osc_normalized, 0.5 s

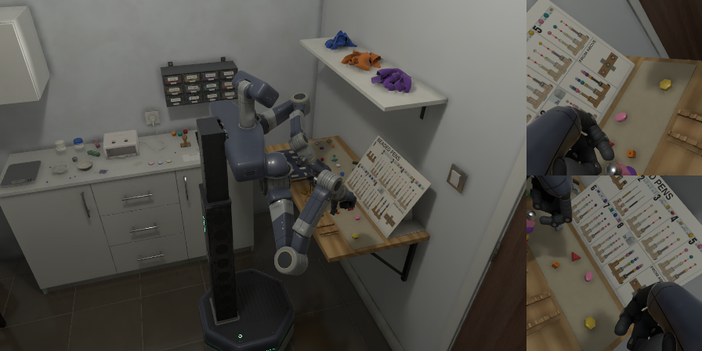R 320 -291 1067, 0 0 -100, 87 49 0, 13, tips 17 27 106, 18 66 108, 6 43 74, -10 40 66, -21 39 59. L 345 -65 1012, 0 0 -100, -85 52 0, 12, tips 18 -28 106, 18 -66 108, 6 -43 74, -10 -40 66, -21 -39 59. Base. Camera -297 -1358 2062, 23 79 -57, 96 -28 0

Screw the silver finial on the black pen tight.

[0.000, 0.000, 0.000, 0.000, 0.000, 0.000, 0.73, 0.000, 0.000, 0.000, 0.000, 0.000, 0.000, 0.000, 0.000, 0.000, 0.000, 0.000, 0.000, 0.000, 0.000, 0.000, -0.008, 0.001, -0.018, -0.005, 0.006, 0.325, 0.75, 0.000, 0.000, 0.000, 0.000, 0.000, 0.000, 0.000, 0.000, 0.000, 0.000, 0.000, 0.000, 0.000, 0.000, 0.000, 0.000, 0.000, 0.000]
